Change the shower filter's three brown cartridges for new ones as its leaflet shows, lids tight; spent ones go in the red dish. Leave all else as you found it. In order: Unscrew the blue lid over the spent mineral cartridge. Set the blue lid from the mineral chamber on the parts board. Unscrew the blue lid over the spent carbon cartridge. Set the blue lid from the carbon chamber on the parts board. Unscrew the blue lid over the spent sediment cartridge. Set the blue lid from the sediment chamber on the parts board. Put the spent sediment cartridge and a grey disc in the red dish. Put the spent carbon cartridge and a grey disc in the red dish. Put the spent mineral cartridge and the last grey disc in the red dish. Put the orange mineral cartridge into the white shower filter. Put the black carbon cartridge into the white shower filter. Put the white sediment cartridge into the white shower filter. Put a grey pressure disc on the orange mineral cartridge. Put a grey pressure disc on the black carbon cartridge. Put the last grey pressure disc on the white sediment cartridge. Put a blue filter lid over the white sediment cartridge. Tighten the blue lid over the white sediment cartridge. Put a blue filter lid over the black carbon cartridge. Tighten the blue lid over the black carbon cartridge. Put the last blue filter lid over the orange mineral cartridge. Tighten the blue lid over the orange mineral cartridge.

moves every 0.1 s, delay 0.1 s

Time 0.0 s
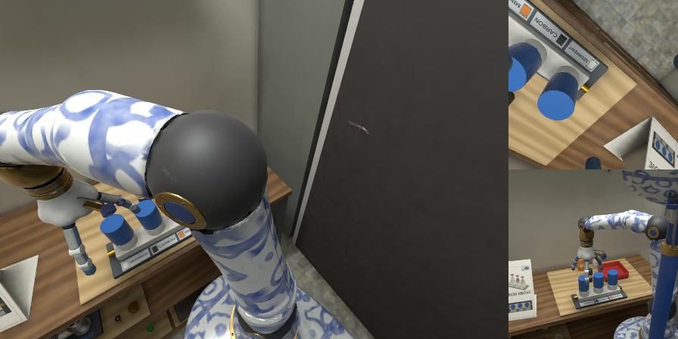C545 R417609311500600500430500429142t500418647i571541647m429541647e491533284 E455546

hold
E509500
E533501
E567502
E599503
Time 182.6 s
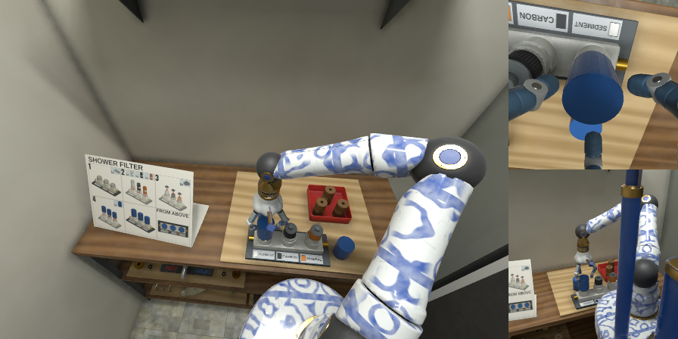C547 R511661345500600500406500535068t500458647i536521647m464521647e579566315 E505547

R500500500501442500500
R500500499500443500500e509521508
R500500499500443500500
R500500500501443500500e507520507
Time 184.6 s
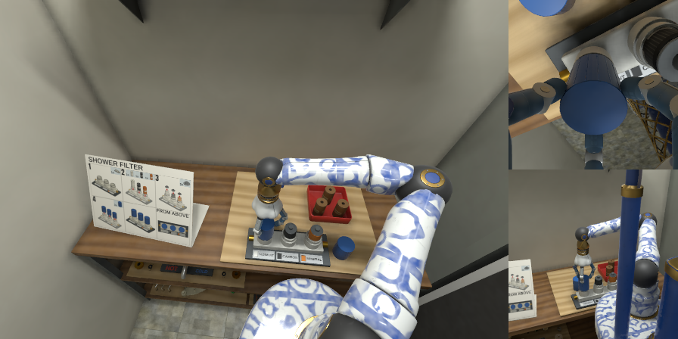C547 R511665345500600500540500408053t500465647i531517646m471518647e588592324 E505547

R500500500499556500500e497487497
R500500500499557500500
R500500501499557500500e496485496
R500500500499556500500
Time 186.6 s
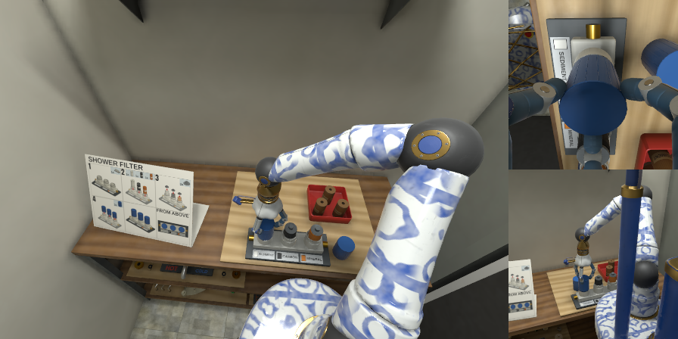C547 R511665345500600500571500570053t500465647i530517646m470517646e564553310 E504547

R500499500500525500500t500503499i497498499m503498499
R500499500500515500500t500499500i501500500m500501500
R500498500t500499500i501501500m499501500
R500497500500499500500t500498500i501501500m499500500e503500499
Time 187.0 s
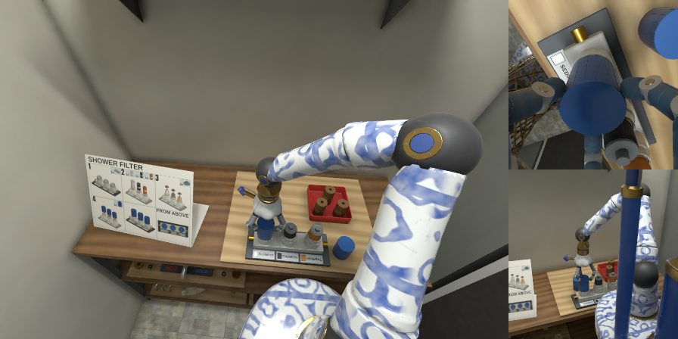C547 R511665345500600500587500549056t500464647i531518646m469518647e561550308 E505547

R500495500500485500500t500498500i502502500m498500500e509503501
R500493500500470500500t500495500i505503500m495503500e513506502
R500493500501456500500m495503500e518510504
R500495500500447500500e521514507
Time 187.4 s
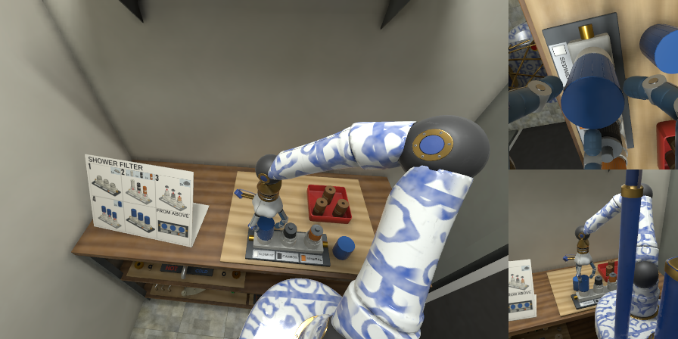C547 R510662345500600500567500574063t500460647i534520646m466519647e564552308 E505547

R500497500500443500500m499501500e521517509
R500499500500443500500t500499500
R500500500500443500500e519521511
R500500500500442500500
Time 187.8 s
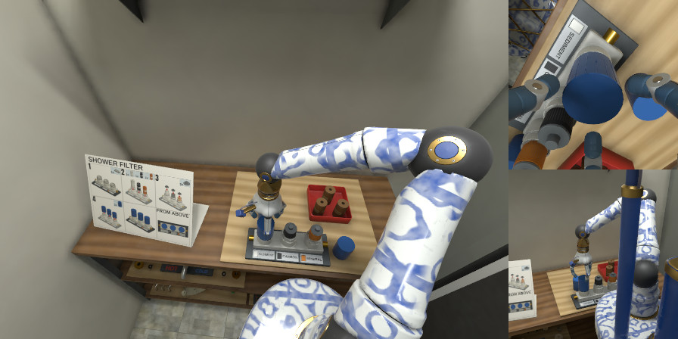C547 R511661345500600500488500599067t500458647i536521646m464521647e573558312 E505547

R500500500500442500500e516522510
R500500500500443500500
R500500500500443500500e513521509
R500500500501443500500
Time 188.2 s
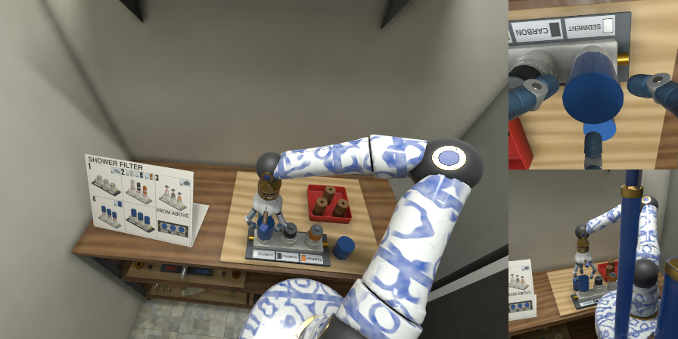C547 R511661345500600500416500554067t500458647i536521646m464521647e580568316 E505547

R500501500501443500500e510521508
R500500499500442500500
R500500500500443500500e508520507
R500500500501443500500
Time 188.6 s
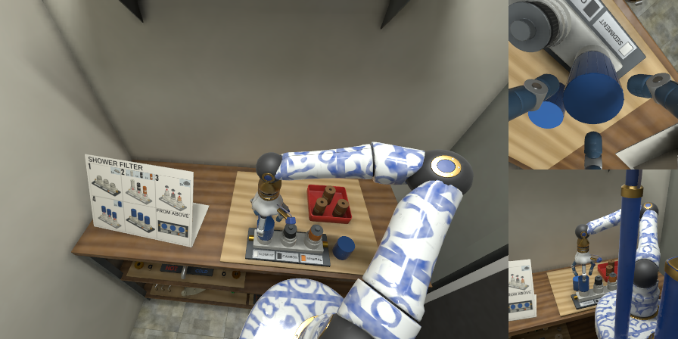C547 R511661345500600500405500470067t500458647i536521646m464521647e585577319 E505547

R500500500500443500500e506519506
R500500499500442500500
R499500500501442500500e504518506
R500501500501442500500
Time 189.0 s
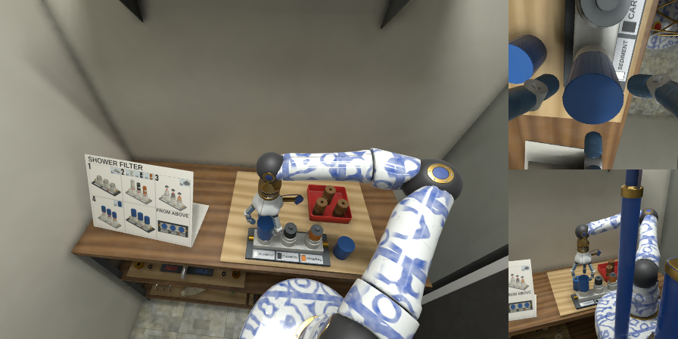C547 R511661345500600500462500407067t500458647i536521646m464521647e587585322 E505547

R500504500500443500500e504518505
R500506499500445500500t500503500i498499500m502499500e503520505
R500507500501452500500t500505500i496498500m504498500e502517504
R500507500501462500500t500505500
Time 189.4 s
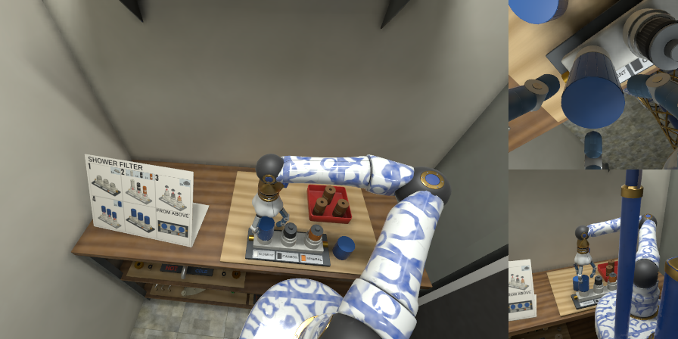C547 R511663345500600500551500414064t500461647i535520646m465520647e589595325 E505547

R500505500500479500500t500505500i496497500m504497500
R500502499500493500500t500505500i496497500m504497500
Rt500505500m504497500
R500499500t500501500i496498500m504498500
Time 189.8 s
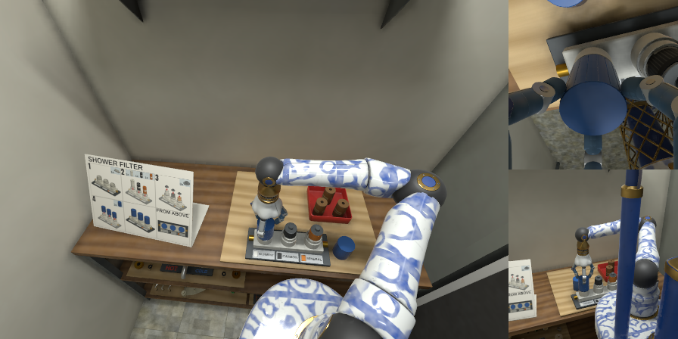C547 R511665345500600500567500425055t500465647i531518646m469518647e589596325 E505547

R500499500500503500500t500503499i498499499m503499499
R500500500500515500500t500508498i492495498m509495497
R500500500500530500500t500513496i486492495m515491494e500495499
R500499500500544500500t500515495i483491494m517489493
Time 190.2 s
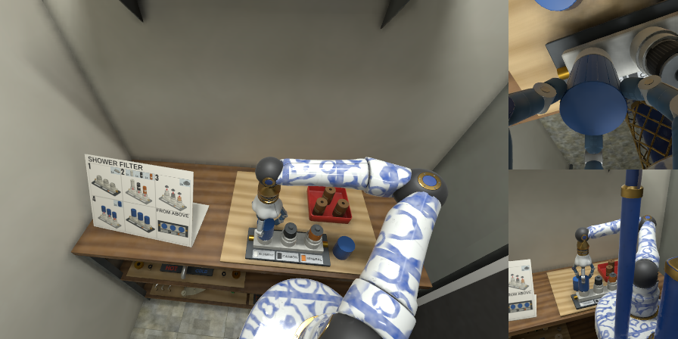C547 R511665345500600500554500416052t500466647i530517646m471518646e589595325 E505547

R501499500499553500500m516489494e499488497
R501499499499557500500t500513496
R500499499500558500500e498486496
R500499499500558500500
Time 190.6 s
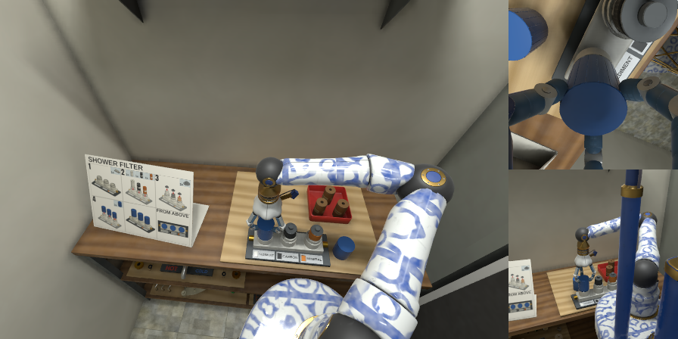C547 R511665345500600500477500403051t500467646i529517646m471517646e588591324 E505547

R500499499499558500500e496485496
R500499499499558500500
R500499499499558500500e495484496
R500499499499557500500
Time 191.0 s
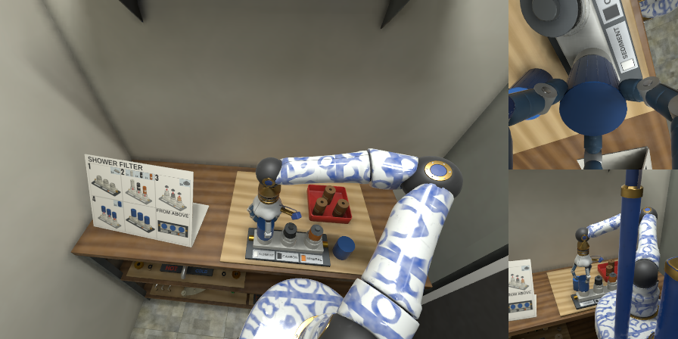C547 R511665344500600500410500456051t500467646i529517646m471517646e586584322 E505547

R500499499499557500500e494484495
R500499499500558500500
R500499499500558500500e492482494
R500499499499557500500
